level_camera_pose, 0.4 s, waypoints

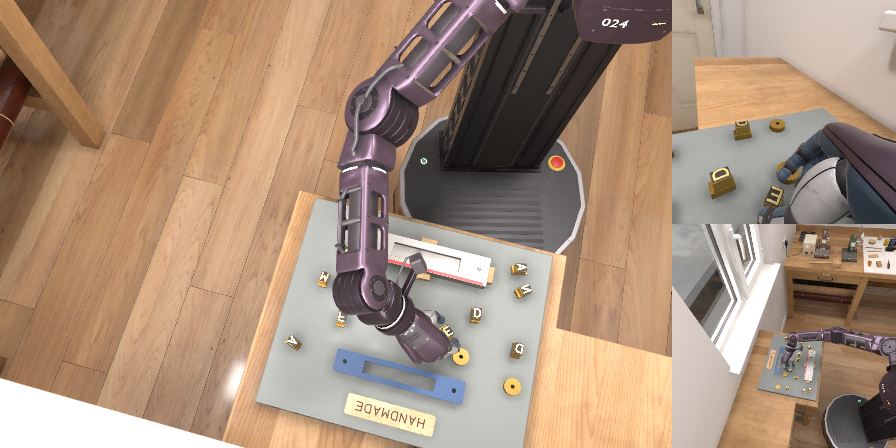R 177 1014 194, 47 84 27, 50 0 -86, 16, tips 13 19 105, 13 59 106, 5 36 63, -8 34 55, -18 32 50. Base. Camera 1071, 0 94 35, 100 0 0
R544753298547584527550500414016t500500500i500500500m500500500r500500500l500500500 B500500500

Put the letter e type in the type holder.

R544756298547584528550500414000t500508500i501489500
